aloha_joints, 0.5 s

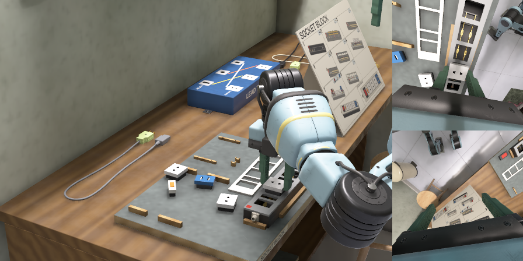R joints 163 -4 -73 65 -61 115 -99, 428 61 324, 0 0 -100, 0 100 0, 110. L joints -42 69 102 128 101 -109 136, 287 511 76, 0 -1 -100, -88 -47 0, 41. Torso joints 232. Base. Camera -617 1253 733, 77 -47 -42, -52 -85 0
[-0.738, 1.203, 1.776, 2.227, 1.757, -1.897, 2.372, 0.37, 2.845, -0.061, -1.278, 1.137, -1.060, 2.011, -1.732, 1.00, 0.232, 0.000, 0.000, 0.000]

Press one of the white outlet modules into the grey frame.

[-0.749, 1.186, 1.726, 2.239, 1.723, -1.847, 2.357, 0.27, 2.845, -0.066, -1.279, 1.130, -1.062, 2.012, -1.736, 1.00, 0.232, 0.000, 0.000, 0.000]
